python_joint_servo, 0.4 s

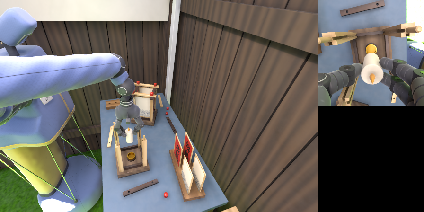R joints 134 40 -122 125 -71 26 -17, 618 -208 1033, 0 0 -100, -99 -12 0, 28, tips 0 -26 176, 15 24 177, -15 25 178. Torso joints 591. Base. Camera 734 -776 1626, 4 80 -60, 100 -1 5
arm.servo_j([2.338, 0.702, -2.122, 2.175, -1.236, 0.455, -0.304])
arm.gripper.move(0.028)
arm.move_thumb(0.000, -0.026, 0.176)
arm.move_index(0.015, 0.024, 0.177)
arm.move_middle(-0.015, 0.025, 0.178)
torso.move(0.591)
base.move(0.000, 0.000, 0.000)

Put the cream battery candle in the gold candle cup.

arm.servo_j([2.208, 0.697, -2.173, 2.208, -1.162, 0.280, -0.269])
arm.gripper.move(0.013)
arm.move_thumb(0.000, -0.017, 0.173)
arm.move_index(0.015, 0.018, 0.176)
arm.move_middle(-0.015, 0.017, 0.176)
torso.move(0.592)
